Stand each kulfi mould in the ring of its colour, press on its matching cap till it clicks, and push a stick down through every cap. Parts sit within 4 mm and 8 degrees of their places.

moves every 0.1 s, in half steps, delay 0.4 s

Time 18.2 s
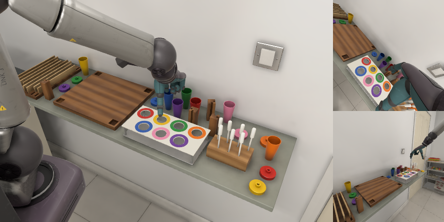C539 R500632424500600500521500598096t515488623i523606624m506606625r490540566l479539560e433532361

R498552498e498554500
R498550498e498554500
R500542498e494552499
R500530498e492544499
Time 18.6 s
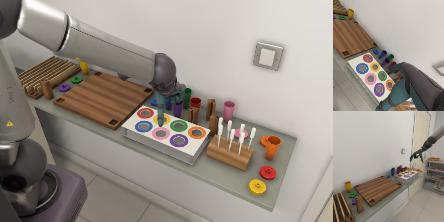C539 R500642424500600500521500598096t515488623i523606624m506606625r490540566l479539560e434541361

hold
hold
hold
hold
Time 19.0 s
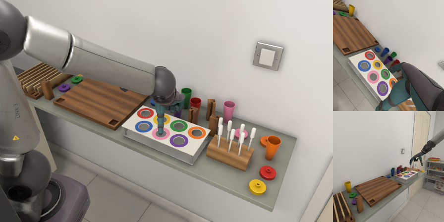C539 R500651424500600500521500598096t515488623i523606624m506606625r490540566l479539560e433550361

R503490512500502500500t500510501i500486501m500489500
R507482531500504500500t500512501i500485501m500488500
R514490566500510500500t500514501i501487500m500488500
R519510596500518500500t500510500i501496500m500490500
R524528619500526500500t500505500i500497500m500495500
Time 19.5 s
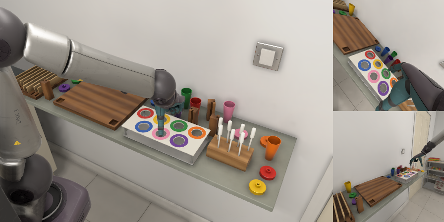C539 R500652424500600500521500598096t515488623i523606624m506606625r490540566l479539560e432553361

R527534629500530500500t500501500i500499500m501500500
R529536634502534498500t500507500i500495500m500497500r500500499l500500499
R529536634502534498500t500501500i500499500m500499500
R527536631502532498500t500508500i500496500m500495500r500500499
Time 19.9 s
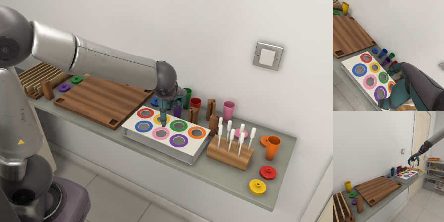C539 R502650432500600500526501597072t515503624i524589625m506591625r490540566l479539560e436554363

R524536623500528498500t500498500i500501500m500499500r500500501
R519540596500520498500r500500501
R512542563500512498500i500502500m500501500
R507532529
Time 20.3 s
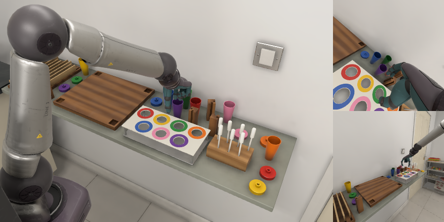C539 R507656454499600499543501590064t515508624i524586625m506588625r490540566l479539559e446558375

R503516510
hold
hold
hold
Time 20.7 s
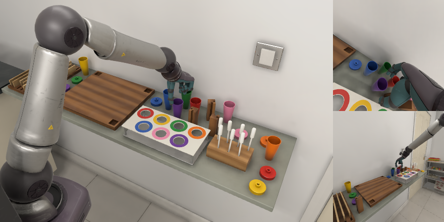C539 R510663472499600499554501584065t515507624i524587625m506587625r490540566l479539559e449564391

hold
hold
R500498496
hold
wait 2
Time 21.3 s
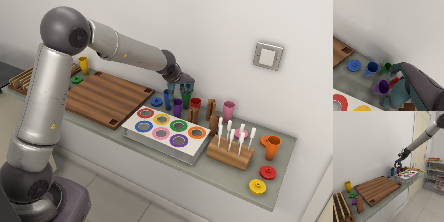C539 R511665473500600500555500584065t515506624i524587625m506587625r490540566l479539559e449565393

R498514498t500505500i500495500m500495500
R498528498502500500500
R498534498t500505500i500495500m500495500
R498530498t500504500i500495500m500495500
R498518498t500504500i500495500m500495500
Rt500504500i500495500m500495500
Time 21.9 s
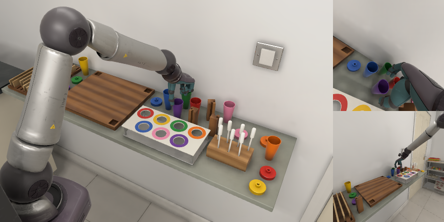C539 R511666473500600500555500584064t515507624i524586625m506586625r490540566l479539559e449565393

Rt500504500i500495500m500495500
Rt500504500i500495500m500495500
Rt500504500i500495500m500495500
R500494498t500504500i500495500m500495500
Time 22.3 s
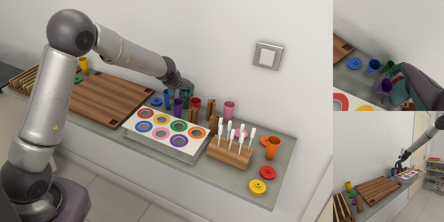C539 R511671473500600500555500584052t515513624i524580625m506580626r490540566l479539559e452567394

R500476496t500505500i500494500m500495500
R499452492500502500500t500500499i500500499m500494500
R499422472500506500500t500505499i499498499m500498499r500500499
R499406448500512500500t501510498i499497499m500498498r500500497l500501498
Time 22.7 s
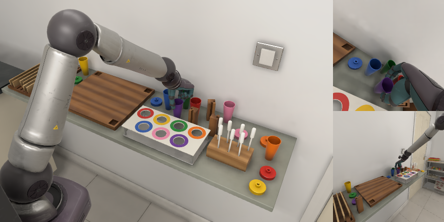C539 R511671473500600500555500584041t515517625i524573625m506574625r490540566l479539559e452567394

R501416414500520500500t500508499m500499499l501500497
R501438386500526500500m500498499r500500497l501500497
R501464367500532500500r500500497l500500498
R502478360500534500500m500497499r500500497l500500498
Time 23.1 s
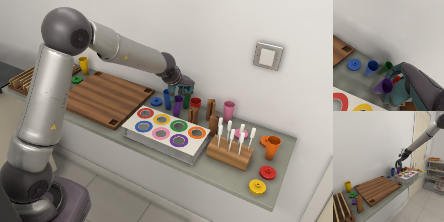C539 R511665472500600500556500583038t515517624i524571625m506569626r490540566l479539559e449564392

R502488360500534500500t501507499i500496499r500500497l500501498
R501494365498530500500t501508499i500495499m500496499r500500497l500501498
R501508392498522502500l500501498
R499520426498514500500r500501498l500501498
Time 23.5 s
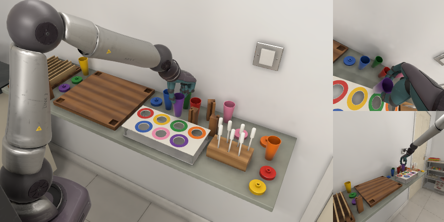C539 R511653455500600501566499575037t515519624i524571625m506571625r490540562l479539556e439557381

R500520460
Rr499501498l500501499
hold
hold
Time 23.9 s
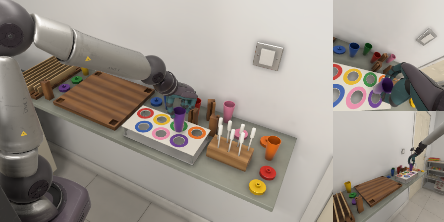C539 R511652436500600501578499563036t515519624i524571625m506570625r490540559l479540553e430554371

R500500498r500502499l500500499
hold
hold
R500520500
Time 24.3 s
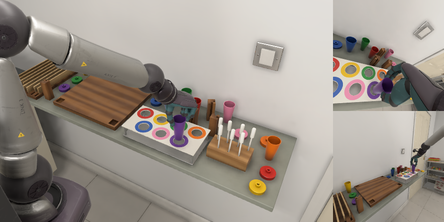C539 R511655429500600500580500559036t515519624i524570625m506570625r490542556l478542551e430553370

R500542502
R500564502
R500570500
R500562498
R500546498
R498526498
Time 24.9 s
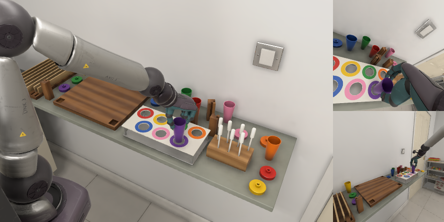C539 R511659429500600500580500560036t515519624i524570625m506570625r490543556l478542551e431554371

hold
hold
R500500498
hold
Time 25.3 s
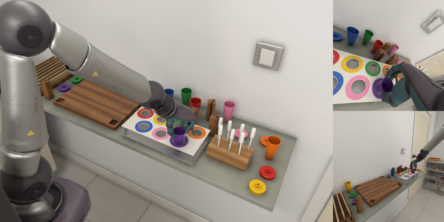C539 R512669429500600500580500559036t515519624i524570625m506570625r490543556l478542551e438556375

hold
Rt500504500i500498500m500498500
R500498500t499500500i500500501m500500501
Rt500498500i500502500m500502500
R500494500t500496500i500504500m500504500
R500478500t500490500i500512499m500513499r500499502l500499501
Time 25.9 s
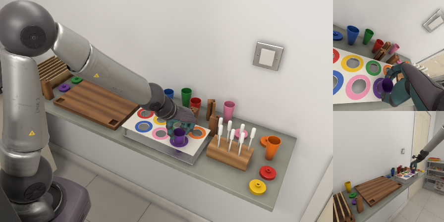C539 R512670429500600500580500559036t515519624i524570625m506570625r490543556l478542551e439556375

R503460508t500488500i500514500m500515500r500497503l501497503
R514458540500498500500t500492500r500498506l501498505
R526466577500496500500r500499504
R539480608500494500500
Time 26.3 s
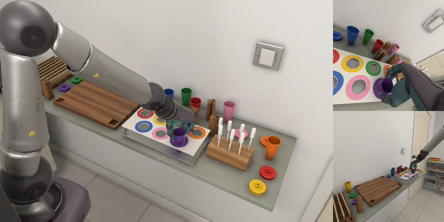C539 R512669429500600500580500560043t515516624i524574625m506574626r490543556l478542551e439556376

R546490625500492500500r500500502l500501503
R547494631500490500500r500500502
R545494629502490500500r500500502l500500502
R546496627502492500500r500500502l500500501
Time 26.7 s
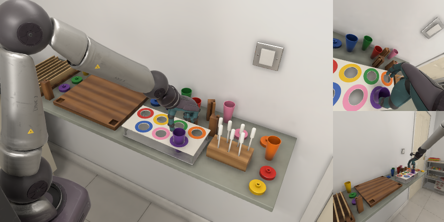C539 R514663437500600500580500561066t515506624i524586625m506587626r490540561l478539556e437556378

R540498619502492500500i499501500r500500502
R533510594r500500502l501500501
R522520562
R511520531
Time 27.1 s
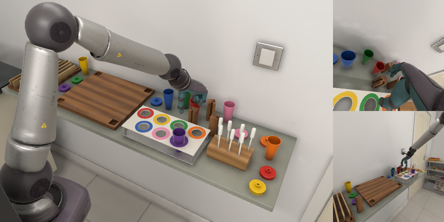C539 R522662459500600500576500565066t515506624i524586625m506587626r490540564l478540558e444562391

hold
hold
hold
hold
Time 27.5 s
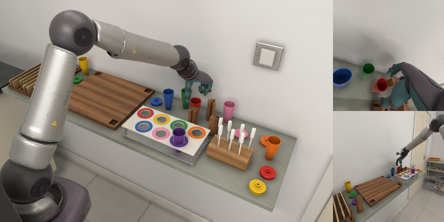C539 R528664474499600500574501567066t515506624i523587625m506587626r490540566l479540559e450570402

R498516498t500505500i500495500m500495500
R498530498
R498536498t500505500i500495500m500495500
R498530498500498500500t500505500i500495500m500495500
R500518498i500495500m500495500
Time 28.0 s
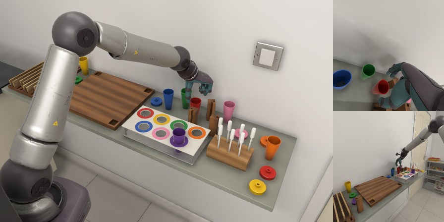C539 R528665475500600500574500567066t515506624i523587625m506587626r490540566l479540559e450571403

Rt500504500i500495500m500495500
Rt500504500i500495500m500494500
R498500498t500504500i500495500m500494500
Rt500504500i500495500m500494500
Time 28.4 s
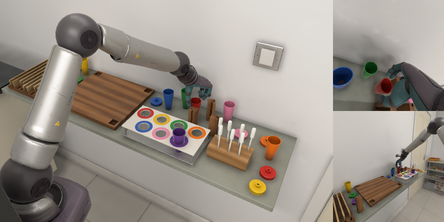C539 R528670475500600500574500567055t515512624i523581625m506581626r490540566l479540559e452573405

R498496498t500504500i500495500m500494500
R498480498t500504500i500495500m500494500
R492460497t500499500i500495500m500500499
R475438493500498500500t500503500i500499500m500498499
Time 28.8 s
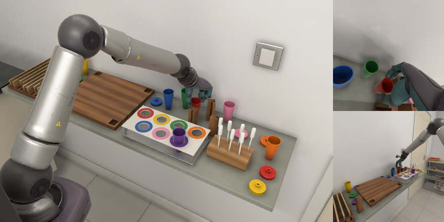C539 R528672475500600500574500568043t515516624i523575625m506574626r490540566l479540559e453573405

R453426487500496500500t500508499i500498499m500496498r500500499l500500499
R423434482500492500500t501510499m500495499r500500497l500500497
R398450478500490500500i500497499
R384466474500488500500t501509499m500495499r500500497
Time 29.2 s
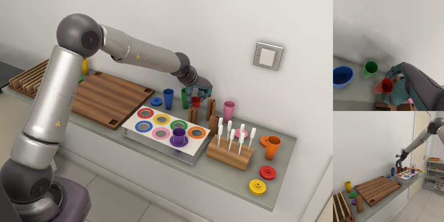C539 R528670475500600500574500568038t515517625i523570626m506570626r490540566l479540559e452572404

R380472474500486500500i500496500r500500497l501501498
R378476472498486500500t500510498i499496499m500494498l501501498
R378478474498486502500r500500497l500501498
R382478474500486502500i499496499l500500498
